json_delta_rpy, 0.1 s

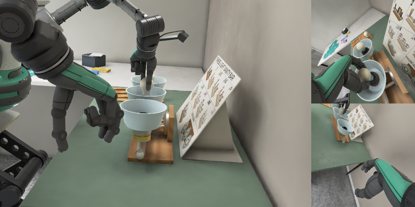R 424 -441 232, 1 -1 -100, 74 67 0, 62, tips 14 8 124, 23 85 125, 6 85 126, -10 40 66, -22 39 60. L 502 118 184, 0 0 -100, 17 -99 0, 33, tips 16 -22 124, 24 -70 125, 7 -70 125, -10 -43 56, -22 -42 51. Base. Camera 534 -945 457, 0 95 -30, 100 2 6

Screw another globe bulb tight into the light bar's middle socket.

{"left": {"position": {"x": 0.2, "y": -0.1, "z": -0.5}, "rotation": {"roll": -0.5, "pitch": -0.1, "yaw": -11.0}, "grip": 0.18}}
